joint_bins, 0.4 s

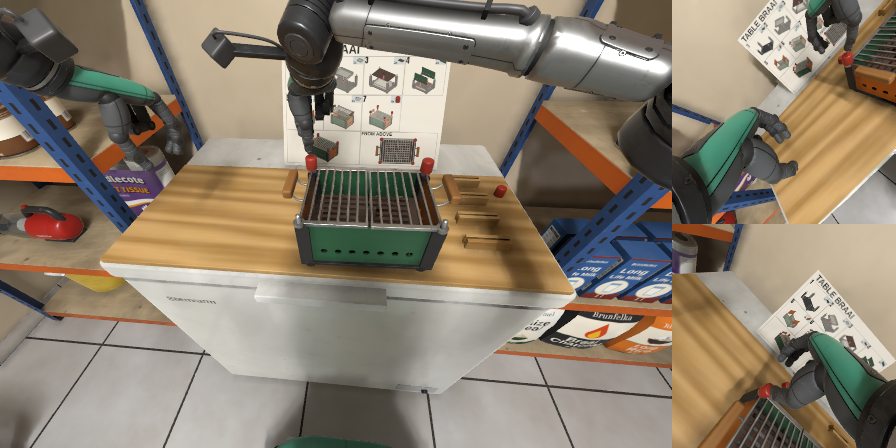R joints 114 9 -91 79 67 -71 60, 593 106 180, 9 1 -100, 96 26 9, 39, tips 15 20 124, 23 74 126, 6 74 126, -10 41 62, -22 39 56. L joints 143 82 -114 113 92 -69 16, 497 326 194, -1 0 -100, -96 27 1, 36, tips 15 -21 125, 24 -72 125, 6 -73 126, -10 -40 66, -22 -39 60. Torso joints 203. Base. Head 5 36. Camera 162 8 402, 69 8 -72, 9 -100 -2

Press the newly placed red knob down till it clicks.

125 125 122 123 126 135 128 106 128 128 128 128 128 128 129 128 128 128 128 129 128 128 129 128 128 128 128 128 127 128 96 128 128 128 128 128 128 128 128 128 128 128 128 128 128 128 127 128 128 128 128 128
